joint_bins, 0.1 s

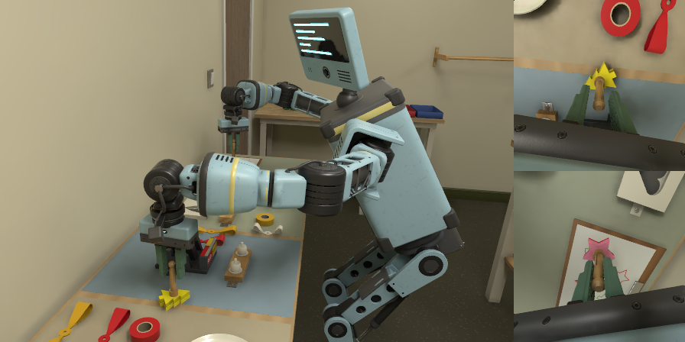R joints 133 34 -93 93 -78 94 -59, 535 -160 128, -1 0 -100, 88 48 -1, 13. L joints -45 111 76 65 95 -93 -103, 513 609 81, -1 0 -100, 99 -14 -1, 30. Torso joints 363. Base. Camera 239 1308 575, 13 -93 -34, -99 -14 2

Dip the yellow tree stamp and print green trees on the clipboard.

128 128 128 128 128 128 128 0 126 128 127 128 129 131 128 69 128 128 128 128
